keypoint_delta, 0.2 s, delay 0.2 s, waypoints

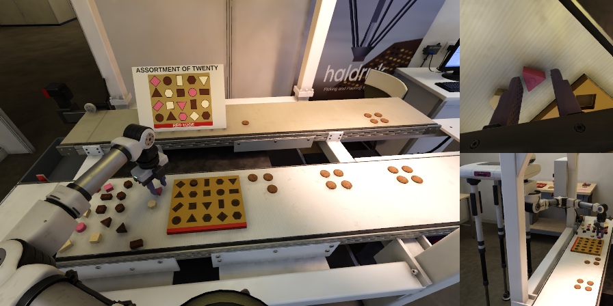R -253 576 455, 0 100 0, 53 0 85, 36. Base. Head -4 42. Camera 605, 0 67 74, 100 0 0

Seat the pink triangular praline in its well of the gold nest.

R501507500504500510492500490 B501499500 E500501
